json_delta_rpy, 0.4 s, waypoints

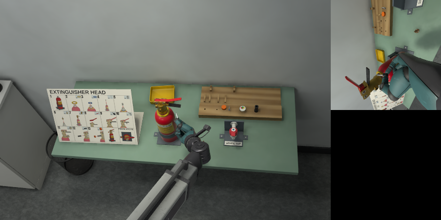R 695 36 250, 50 85 18, 42 -5 -91, 0, tips 17 36 104, 19 58 104, 7 32 69, -8 29 65, -17 31 57. Base. Camera -26 -353 1557, 48 28 -83, 29 -94 -15

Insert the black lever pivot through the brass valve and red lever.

{"arm": {"position": {"x": -30.9, "y": 37.3, "z": 33.3}, "rotation": {"roll": 35.7, "pitch": 18.0, "yaw": 1.4}, "thumb": {"thumb_x": 0.4, "thumb_y": 6.1, "thumb_z": -3.8}, "index": {"index_x": 1.4, "index_y": -8.0, "index_z": -4.5}, "middle": {"middle_x": 0.0, "middle_y": 0.1, "middle_z": -0.1}, "ring": {"ring_x": -0.3, "ring_y": -0.6, "ring_z": -0.4}, "little": {"little_x": 0.4, "little_y": 0.0, "little_z": 0.5}}, "base": {"forward": 0.1, "left": 0.0, "turn_left": 0.0}}
